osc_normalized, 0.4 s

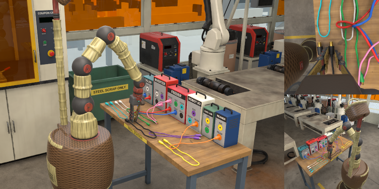R 436 119 23, -5 18 -98, 100 0 -5, 20. Base. Camera -619 -1742 958, 49 81 -34, 86 -51 1

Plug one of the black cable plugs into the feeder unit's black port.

[0.014, -0.048, 0.262, 0.000, 0.000, 0.000, 1.00, 0.000, 0.000, 0.000]
